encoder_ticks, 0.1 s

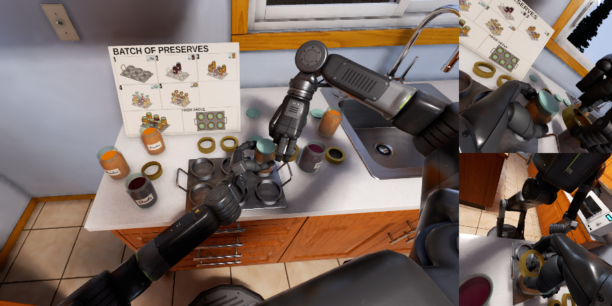R joints 66 61 -62 94 116 -103 -95, 366 -304 134, 0 0 -100, -67 74 0, 54, tips 15 11 124, 24 81 125, 6 80 125, -10 43 56, -22 42 51. L joints 31 -2 -71 87 -27 -36 136, 417 -266 69, 15 -95 -27, -99 -16 0, 59, tips 16 -9 125, 24 -83 125, 6 -83 125, -10 -43 56, -22 -42 51. Torso joints 388. Base. Head -20 50. Camera 65 -30 566, 61 -22 -76, -34 -94 0
2794,2737,1347,3114,3365,871,963,54,15,11,124,24,81,125,6,80,125,-10,43,56,-22,42,51,2397,2028,1244,3036,1745,1640,3601,59,16,-9,125,24,-83,125,6,-83,125,-10,-43,56,-22,-42,51,388,0,0,2048,1819,2614

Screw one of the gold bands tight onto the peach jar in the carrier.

2860,2631,1306,3018,3346,797,889,40,17,46,116,22,63,122,6,63,120,-11,42,56,-21,42,51,2398,2029,1244,3038,1747,1639,3600,44,20,-44,117,23,-63,122,5,-66,121,-11,-43,56,-21,-42,51,388,0,0,2048,1820,2614
